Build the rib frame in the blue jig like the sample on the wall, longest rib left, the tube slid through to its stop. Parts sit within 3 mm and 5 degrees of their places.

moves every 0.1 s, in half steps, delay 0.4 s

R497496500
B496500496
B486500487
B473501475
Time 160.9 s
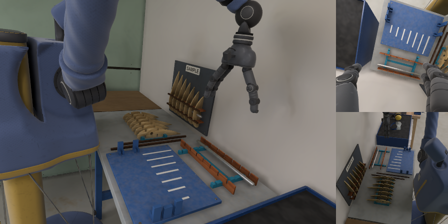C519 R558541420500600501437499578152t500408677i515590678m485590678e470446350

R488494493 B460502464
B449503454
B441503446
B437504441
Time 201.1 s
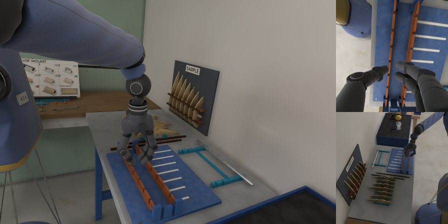C519 R484600409505600506586493550016t500480677i515518678m485518678e449494301

R481496610501468498500e547474594
R481498610500468500500e545478598
R480498612502468501500e541480600
R480498612502468501500e536484599
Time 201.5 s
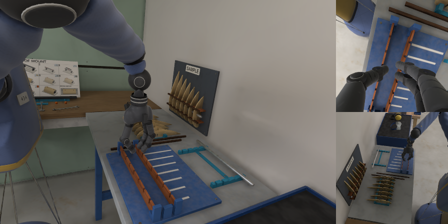C519 R481599429503600505575494566016t500480677i515518678m485518678e459485318

R481496610503468500500e532486598
R481498610501468498500e530490601
R481496610501470498500e526490603
R481498610501470498500e521494603
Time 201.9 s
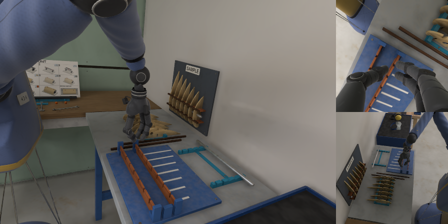C519 R477600452502600505558495582016t500480677i515518678m485518678e469479341

R480496612503468500500e517496602
R481498610502468501500e511498603
R479498609500470500500e507498605
R481498610501470498500e503500604
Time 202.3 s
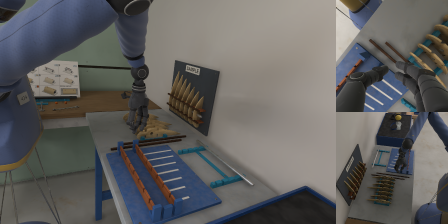C519 R473600475501600505538495592016t500480677i515518678m485518678e475475365

R480496612501468498500e500500604
R481498610501468498500e496502604
R481498610501468498500e491502603
R481498610503470500500e485504601
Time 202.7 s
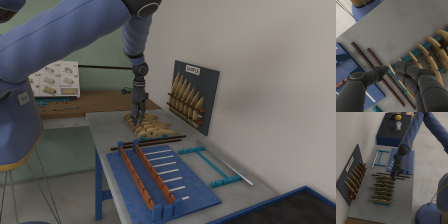C519 R469600498499600505516495599016t500480677i515518678m485518678e477473388

R480496612503470500500e482504601
R479498609501470498500e478506601
R479498609501468498500e474508603
R482500606501470498500e470510597
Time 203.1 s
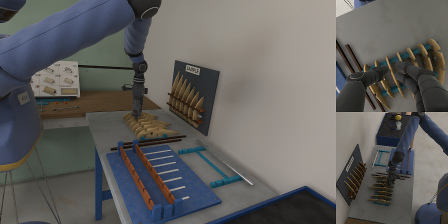C519 R466600521499600504493495600016t500480677i515518678m485518678e475472411

R482498599501472498500e468508591
R484504585501476498500e472512579
R486510567503482500500e479516562
R490518544503488500500
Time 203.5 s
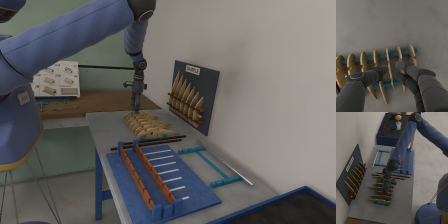C519 R462600544498600504471495595016t500480677i515518678m485518678e470472433

R495522521
R498518506501498498500
hold
hold
